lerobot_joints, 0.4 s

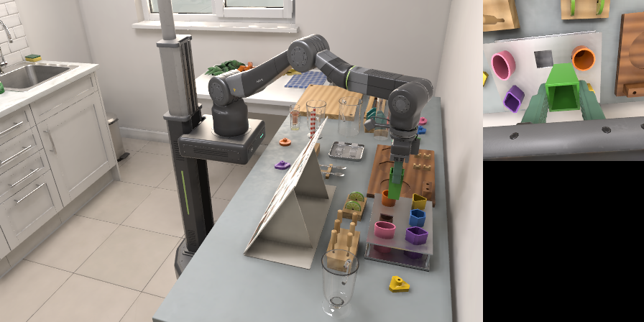R joints 24 70 20 0 90 -24, 715 -369 1037, 0 1 -100, 1 100 1, 36. Torso joints 532. Base. Camera 693 -1446 1685, -33 80 -50, 94 35 -6
{"j1.pos": 24.5, "j2.pos": 69.5, "j3.pos": 20.0, "j4.pos": 0.4, "j5.pos": 90.3, "j6.pos": -23.8, "grip.pos": 32, "t1.pos": 532.1, "forward.pos": 0.0, "left.pos": 0.0, "turn_left.pos": 0.0}

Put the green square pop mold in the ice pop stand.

{"j1.pos": 27.6, "j2.pos": 73.2, "j3.pos": 17.5, "j4.pos": 0.4, "j5.pos": 89.2, "j6.pos": -27.3, "grip.pos": 23, "t1.pos": 532.2, "forward.pos": 0.0, "left.pos": 0.1, "turn_left.pos": 0.0}
